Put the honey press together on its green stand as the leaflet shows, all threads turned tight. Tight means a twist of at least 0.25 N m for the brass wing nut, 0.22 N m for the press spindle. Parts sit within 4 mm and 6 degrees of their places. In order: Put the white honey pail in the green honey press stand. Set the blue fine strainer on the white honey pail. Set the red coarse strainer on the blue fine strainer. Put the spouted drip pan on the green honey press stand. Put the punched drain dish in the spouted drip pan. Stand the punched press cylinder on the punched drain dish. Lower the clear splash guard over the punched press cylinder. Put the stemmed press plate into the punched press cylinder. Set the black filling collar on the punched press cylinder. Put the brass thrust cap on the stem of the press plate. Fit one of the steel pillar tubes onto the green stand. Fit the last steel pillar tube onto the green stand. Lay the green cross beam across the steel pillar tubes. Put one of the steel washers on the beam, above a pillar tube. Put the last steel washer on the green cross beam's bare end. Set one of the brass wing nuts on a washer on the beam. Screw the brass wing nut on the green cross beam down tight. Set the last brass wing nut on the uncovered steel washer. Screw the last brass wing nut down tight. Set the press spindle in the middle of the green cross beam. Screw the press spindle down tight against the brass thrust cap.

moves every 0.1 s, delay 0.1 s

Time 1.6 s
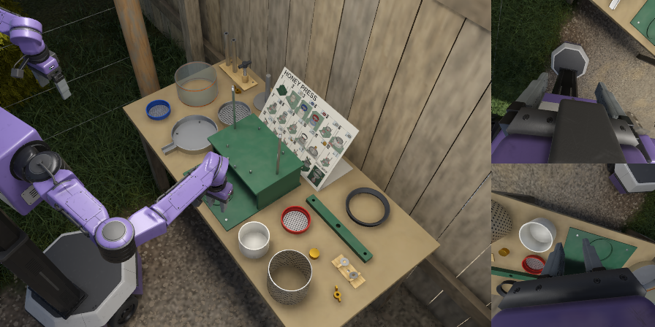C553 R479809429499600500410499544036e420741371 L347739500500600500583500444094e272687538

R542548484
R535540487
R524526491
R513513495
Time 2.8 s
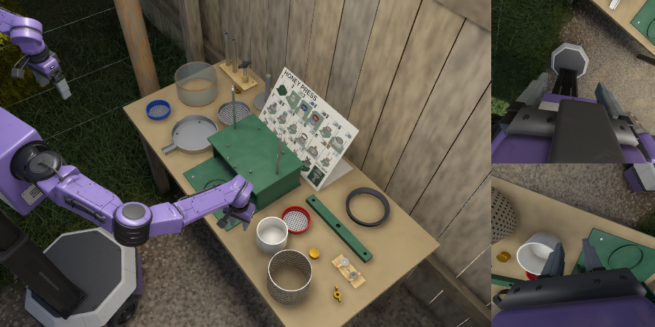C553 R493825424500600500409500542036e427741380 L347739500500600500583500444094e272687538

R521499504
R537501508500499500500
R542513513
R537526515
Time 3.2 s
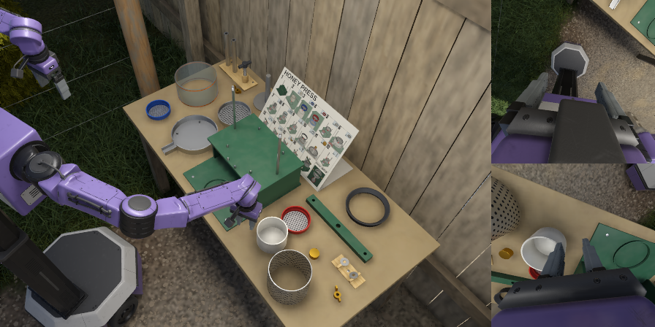C553 R502826426499600500409499541036e432741390 L347739500500600500583500444094e272687538

R523537511
R511538506
R503527501
hold
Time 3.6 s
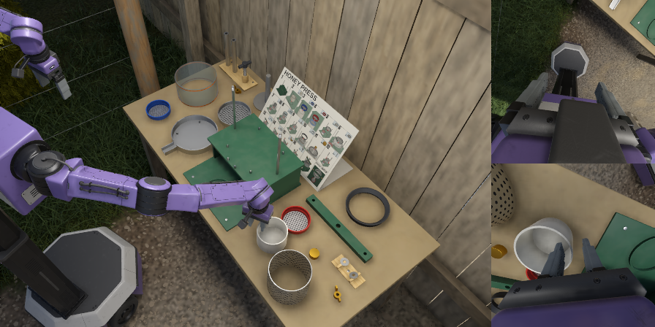C553 R508837428499600499409499541036e436745403 L347739500500600500583500444094e272687538

hold
R500501501501500499500
hold
R500500500
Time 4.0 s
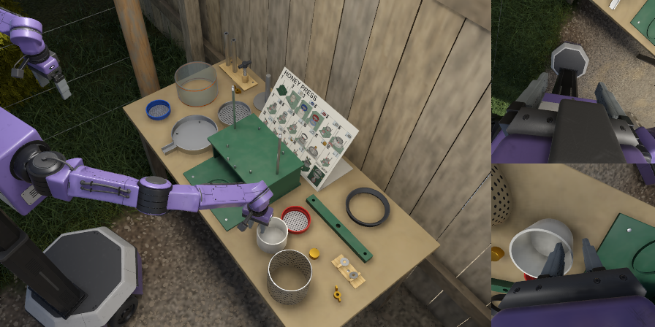C553 R508839428500600500409500541036e436747405 L347739500500600500583500444094e272687538

hold
hold
R500491500
R500478500
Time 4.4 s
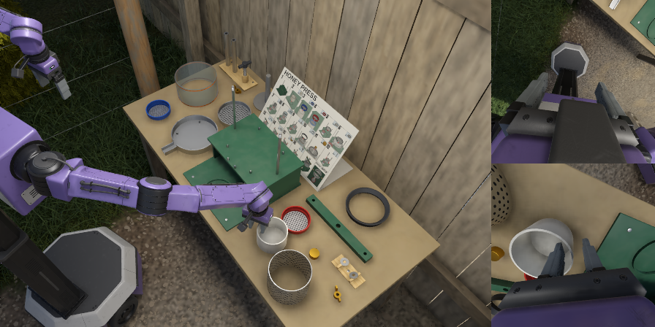C553 R508839428500600500409500541036e436746404 L347739500500600500583500444094e272687538

R500467500
R499461500
R499468499
R499481499
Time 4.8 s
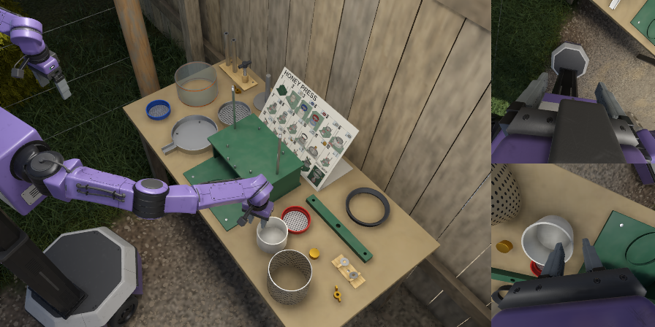C553 R508827428501600501409500541036e435741398 L347739500500600500583500444094e272687538

R500493500
hold
hold
hold
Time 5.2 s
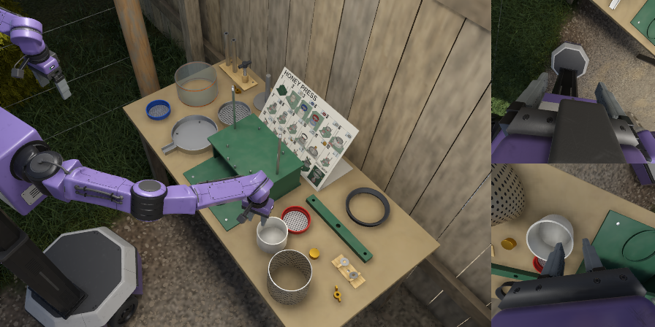C553 R508825428500600500409500541036e435741398 L347739500500600500583500444094e272687538

R502513501
R504526502
R504537501499500500500e505520524
R503538501
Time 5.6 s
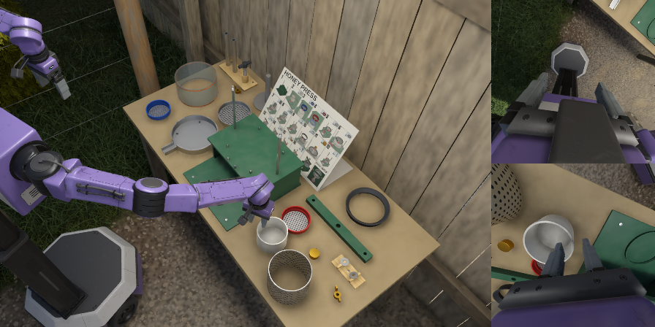C553 R508830429500600500409500541036e436742400 L346739500500600500583500444094e272687538

R501527500
R500514500
hold
hold
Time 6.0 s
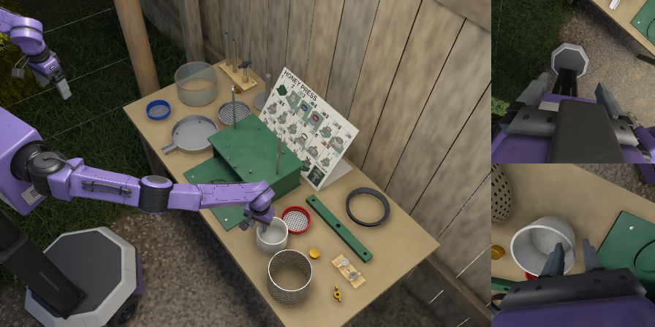C553 R509839429500600500409500541036e436748407 L347739500500600500583500444094e272687538

hold
hold
R500499500500500500464
hold
hold
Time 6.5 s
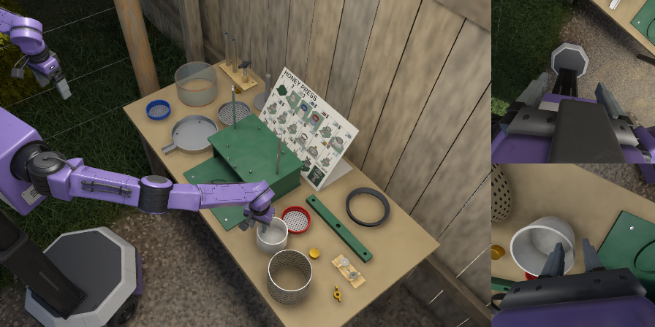C553 R509839429500600500409500541035e436748407 L347739500500600500583500444094e272687538

hold
R500500500
hold
R500496500
R500488500
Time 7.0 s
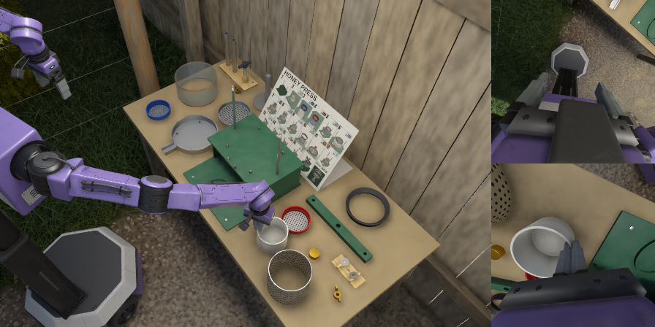C553 R509839429500600500409500541004e436748407 L347739500500600500583500444094e272687538

R494481502
R484478507
R469477514
R455475520
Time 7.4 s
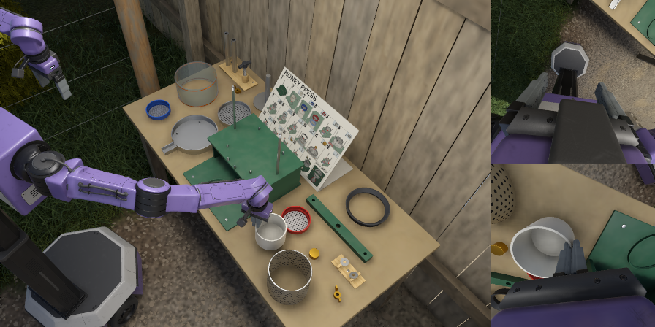C553 R506833430501600500409501541004e436744402 L347739500500600500583500444094e272687538

R445475524
R440475528
R438476529
R438477531
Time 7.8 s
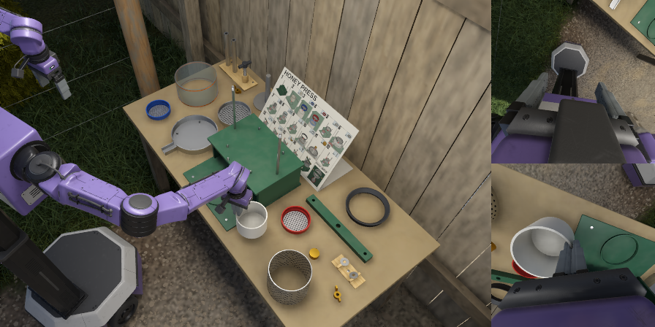C553 R488825438501600500409501541004e431740386 L347739500500600500583500444094e272687538

R446480529
R459485523
R474491515
hold
